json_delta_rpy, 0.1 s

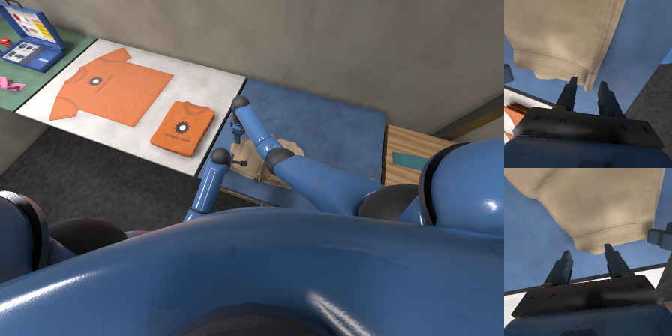R 596 5 893, -4 8 -100, -90 42 7, 60. L 452 78 857, 27 -3 -96, -87 41 -26, 40. Base. Head -6 67. Camera 88 -6 1660, 38 -4 -92, -11 -99 0

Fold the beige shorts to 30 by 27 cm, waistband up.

{"left": {"position": {"x": 1.0, "y": -0.1, "z": -3.7}}}
